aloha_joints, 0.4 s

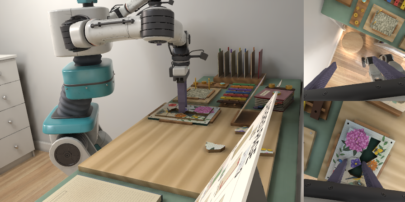R joints 96 42 -106 114 -91 77 90, 401 -163 844, 0 0 -100, -31 -95 0, 53. L joints 112 69 -84 113 -72 110 -132, 370 329 1054, 0 0 -100, 0 -100 0, 128. Torso joints 328. Base. Camera 208 -1203 1203, 7 95 -30, 99 -9 -7
[1.946, 1.206, -1.465, 1.980, -1.251, 1.928, -2.302, 1.00, 1.671, 0.734, -1.853, 1.998, -1.589, 1.348, 1.574, 0.41, 0.328, 0.000, 0.000, 0.000]

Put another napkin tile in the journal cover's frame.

[1.946, 1.206, -1.465, 1.981, -1.251, 1.927, -2.302, 1.00, 1.679, 0.736, -1.846, 2.002, -1.579, 1.357, 1.573, 0.50, 0.328, 0.000, 0.000, 0.000]
